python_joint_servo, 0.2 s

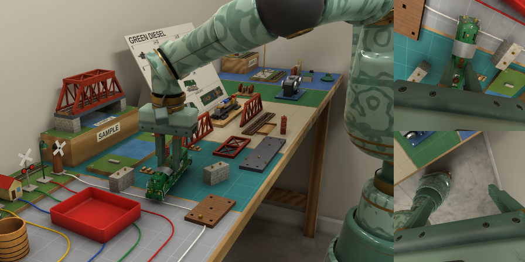R joints 22 128 -17 128 147 -85 46, 296 -415 292, 0 0 -100, 0 -100 0, 110. L joints 73 94 -92 104 106 -76 145, 327 533 55, 2 0 -100, 92 38 1, 21. Torso joints 369. Base. Camera -235 1107 421, 61 -72 -34, -76 -65 0
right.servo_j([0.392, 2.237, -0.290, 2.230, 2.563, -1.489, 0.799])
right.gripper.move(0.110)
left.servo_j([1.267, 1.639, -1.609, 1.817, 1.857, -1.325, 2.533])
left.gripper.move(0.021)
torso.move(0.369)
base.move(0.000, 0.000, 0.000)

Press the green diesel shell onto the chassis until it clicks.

left.servo_j([1.305, 1.673, -1.520, 1.877, 1.941, -1.483, 2.609])
left.gripper.move(0.015)
